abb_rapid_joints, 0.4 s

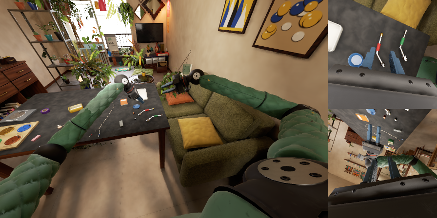R joints 42 72 -37 121 -69 42 -69, 706 -293 259, 42 80 -42, -83 15 -54, 28. L joints 62 12 -55 84 -106 85 -33, 843 -169 123, -1 -52 -85, -100 4 -1, 36. Torso joints 570. Camera 142 -41 600, 71 -32 -63, -41 -91 0
T_ROB_R: MoveAbsJ [41.6,72.4,-37.4,120.7,-69.1,41.6,-69.4], vmax, fine, tool0;
T_ROB_R: g_MoveTo 27.9;
T_ROB_L: MoveAbsJ [61.6,11.6,-55.3,83.8,-106.4,84.7,-32.9], vmax, fine, tool0;
T_ROB_L: g_MoveTo 36.4;
Set_torso [569.9];

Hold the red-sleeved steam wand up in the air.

T_ROB_R: MoveAbsJ [41.6,72.4,-37.4,120.8,-69.1,41.6,-69.4], vmax, fine, tool0;
T_ROB_L: MoveAbsJ [61.8,9.2,-58.5,77.7,-106.3,84.7,-39.6], vmax, fine, tool0;
